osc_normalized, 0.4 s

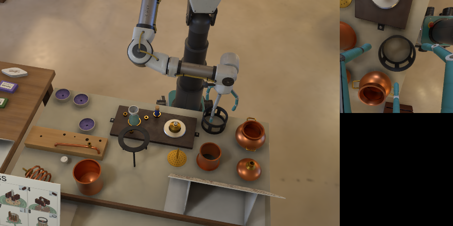R 357 73 126, 1 0 -100, -87 49 -1, 139, tips 0 -76 200, 66 38 200, -66 38 200. Base. Camera 1339 -270 1365, -61 7 -79, 5 100 6

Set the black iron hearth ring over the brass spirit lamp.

[-0.001, 0.002, -0.153, 0.009, 0.012, 0.000, -0.60, 0.000, 0.000, 0.000, 0.000, 0.000, 0.000, 0.000, 0.000, 0.000, 0.000, 0.000, 0.000]
